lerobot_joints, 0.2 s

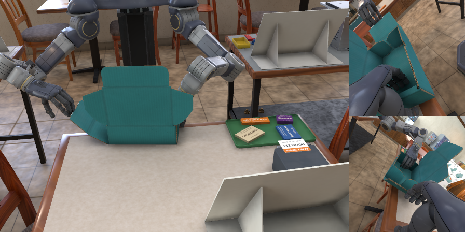R joints 60 60 -51 79 99 -98 -62, 480 -273 841, 6 24 -97, 23 94 25, 61, tips 15 8 125, 21 86 126, 4 84 125, -13 86 122, -27 88 109. L joints 32 63 -60 74 84 -90 -58, 515 106 774, 1 4 -100, 4 100 4, 53, tips 15 -13 124, 21 -81 125, 4 -81 125, -13 -82 121, -27 -84 109. Torso joints 409. Base. Camera 1588 31 1428, -86 7 -50, 10 99 -4
{"right_j1.pos": 60.3, "right_j2.pos": 60.0, "right_j3.pos": -50.9, "right_j4.pos": 79.4, "right_j5.pos": 99.0, "right_j6.pos": -97.7, "right_j7.pos": -62.2, "right_grip.pos": 64, "right_thumb_x.pos": 14.9, "right_thumb_y.pos": 8.4, "right_thumb_z.pos": 124.6, "right_index_x.pos": 21.3, "right_index_y.pos": 85.6, "right_index_z.pos": 125.6, "right_middle_x.pos": 3.8, "right_middle_y.pos": 84.1, "right_middle_z.pos": 125.4, "right_ring_x.pos": -12.6, "right_ring_y.pos": 86.0, "right_ring_z.pos": 121.7, "right_little_x.pos": -27.4, "right_little_y.pos": 87.8, "right_little_z.pos": 109.3, "left_j1.pos": 31.9, "left_j2.pos": 63.0, "left_j3.pos": -60.4, "left_j4.pos": 74.3, "left_j5.pos": 84.4, "left_j6.pos": -89.7, "left_j7.pos": -58.1, "left_grip.pos": 55, "left_thumb_x.pos": 15.2, "left_thumb_y.pos": -12.7, "left_thumb_z.pos": 124.3, "left_index_x.pos": 20.9, "left_index_y.pos": -80.6, "left_index_z.pos": 125.2, "left_middle_x.pos": 3.9, "left_middle_y.pos": -81.0, "left_middle_z.pos": 125.2, "left_ring_x.pos": -12.6, "left_ring_y.pos": -81.7, "left_ring_z.pos": 121.4, "left_little_x.pos": -27.3, "left_little_y.pos": -83.7, "left_little_z.pos": 109.0, "t1.pos": 409.5, "forward.pos": 0.0, "left.pos": 0.0, "turn_left.pos": 0.0}

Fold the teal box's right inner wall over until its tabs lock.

{"right_j1.pos": 56.7, "right_j2.pos": 62.5, "right_j3.pos": -50.3, "right_j4.pos": 82.5, "right_j5.pos": 99.7, "right_j6.pos": -95.6, "right_j7.pos": -55.3, "right_grip.pos": 65, "right_thumb_x.pos": 14.9, "right_thumb_y.pos": 8.5, "right_thumb_z.pos": 124.6, "right_index_x.pos": 21.6, "right_index_y.pos": 86.3, "right_index_z.pos": 125.4, "right_middle_x.pos": 3.9, "right_middle_y.pos": 86.3, "right_middle_z.pos": 126.0, "right_ring_x.pos": -12.6, "right_ring_y.pos": 86.1, "right_ring_z.pos": 121.7, "right_little_x.pos": -27.3, "right_little_y.pos": 87.5, "right_little_z.pos": 109.4, "left_j1.pos": 31.6, "left_j2.pos": 62.8, "left_j3.pos": -61.3, "left_j4.pos": 73.9, "left_j5.pos": 83.3, "left_j6.pos": -89.6, "left_j7.pos": -58.2, "left_grip.pos": 58, "left_thumb_x.pos": 15.2, "left_thumb_y.pos": -12.7, "left_thumb_z.pos": 124.3, "left_index_x.pos": 20.9, "left_index_y.pos": -84.7, "left_index_z.pos": 125.2, "left_middle_x.pos": 3.9, "left_middle_y.pos": -82.6, "left_middle_z.pos": 126.4, "left_ring_x.pos": -12.6, "left_ring_y.pos": -81.7, "left_ring_z.pos": 121.3, "left_little_x.pos": -27.1, "left_little_y.pos": -83.5, "left_little_z.pos": 109.0, "t1.pos": 408.3, "forward.pos": 0.0, "left.pos": 0.0, "turn_left.pos": 0.0}
